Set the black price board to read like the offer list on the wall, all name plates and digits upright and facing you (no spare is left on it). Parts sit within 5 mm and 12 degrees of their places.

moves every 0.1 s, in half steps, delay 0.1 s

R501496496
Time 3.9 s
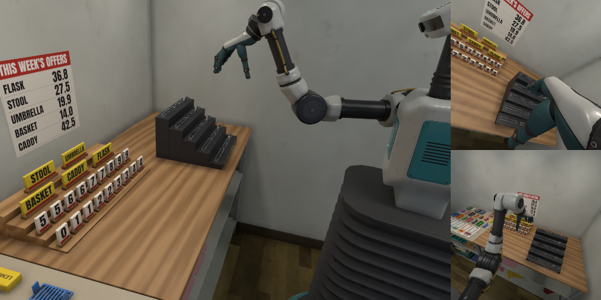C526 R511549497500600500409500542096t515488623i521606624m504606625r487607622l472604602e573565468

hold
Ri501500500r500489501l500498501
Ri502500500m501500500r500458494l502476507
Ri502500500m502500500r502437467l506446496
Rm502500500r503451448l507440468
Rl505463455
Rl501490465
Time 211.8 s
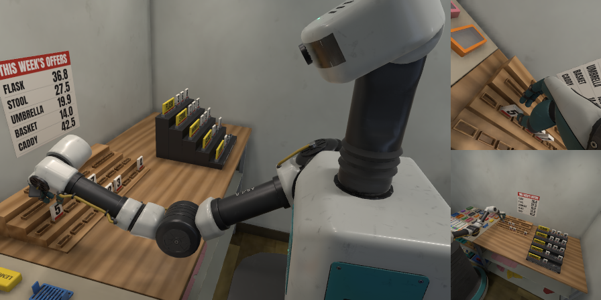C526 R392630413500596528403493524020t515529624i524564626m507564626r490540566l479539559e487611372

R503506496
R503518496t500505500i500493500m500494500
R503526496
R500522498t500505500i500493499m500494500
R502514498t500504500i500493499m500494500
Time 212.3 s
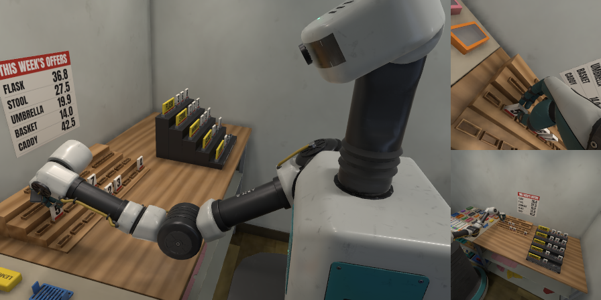C526 R392633413500596528403493524010t515534624i524558626m507559626r490540566l479539559e488613372

R502506498t500504500i500494500m500494500
Rt500499500i499500500m500494500
Rt500505499i499499499m499499499
Rt501510497i499497498m499498498r500500498l500500498
Rt501514495i499495498m499497497r500500497l501500497
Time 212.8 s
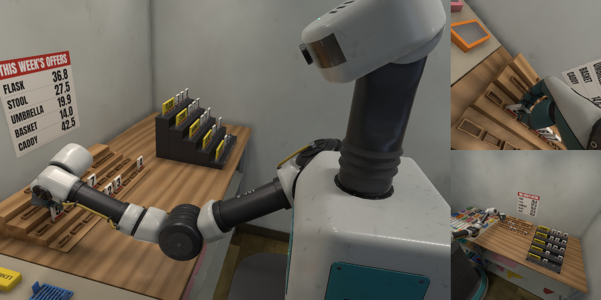C526 R392635413500596528403493524005t515534625i524555626m506554626r490540566l479539559e488613372

R502486498i499494498m500495497r500500497
R504472501t501512496i499493497m500494497r500500497l501501497
R514448511t501511497r500500497
R530436526i498493498r500500497l500500498
R552434546i498494498r500500497l500500498
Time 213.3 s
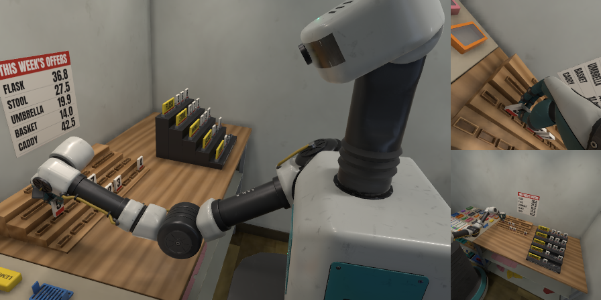C526 R394629414500596528403493524004t515536624i524554625m507555625r490540561l479540555e488613372

R569442564
R583456579t502512496r500501497l500501498
R585468581
R588480584
R587490579r499501499l500501499
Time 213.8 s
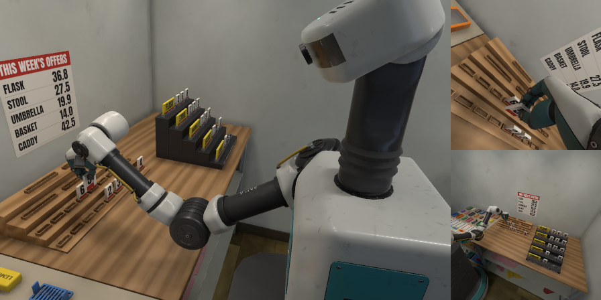C526 R411619432500596528403493524004t515536624i524554625m507555625r490541557l479541552e493617384

R580508572
R566520559
R547522541r500502499
R530514526
R513506508
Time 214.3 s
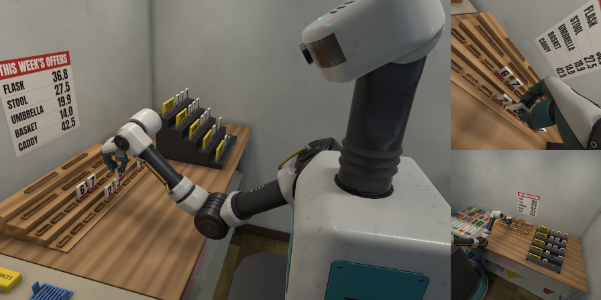C526 R427622447500596528403493524004t515536624i524554625m507555625r490543556l478541551e506625401

R504500501
hold
hold
B499498500
B497494500
B494487500
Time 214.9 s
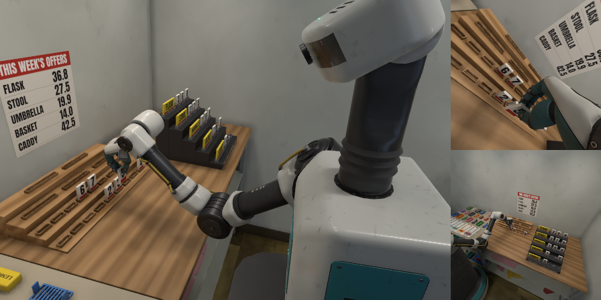C526 R428623448500596528403493524004t515536624i524554625m507555625r490543556l478541551e508625403

B491479500
B488472500
B485466500
B483462501
B482458501
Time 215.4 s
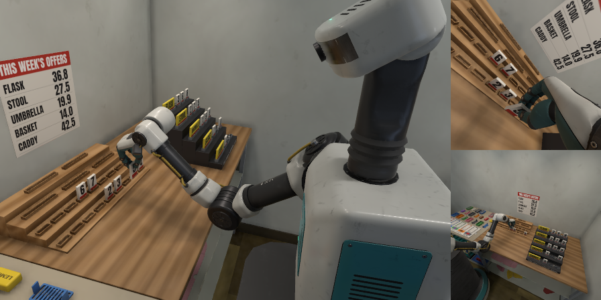C526 R436623458500596528403493524004t515536624i524554625m507555625r490543556l478541551e516625413

B481456500
B480455500
R502496498 B480455500
B480456500
B481458500
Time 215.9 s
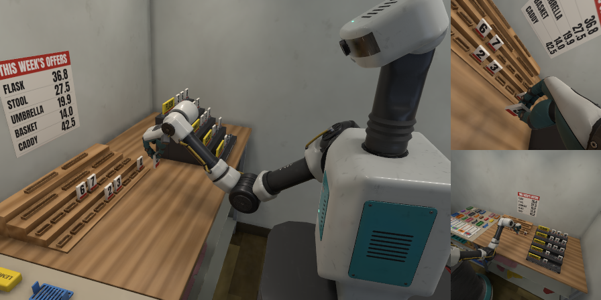C526 R451623478500596528403493524004t515536624i524554625m507555625r490543556l478541551e531625433

B483462501
B485466501
B488472500
B491479500
B494486500
